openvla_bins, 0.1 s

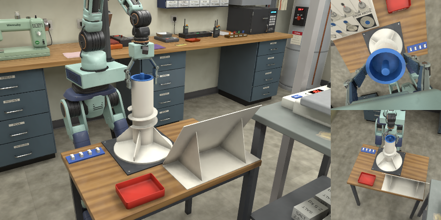R -104 -117 1276, -1 92 39, -85 20 -48, 115. Base. Camera 737, 1 -92 -40

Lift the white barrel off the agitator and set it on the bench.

128 128 128 128 128 128 159 128 128 128
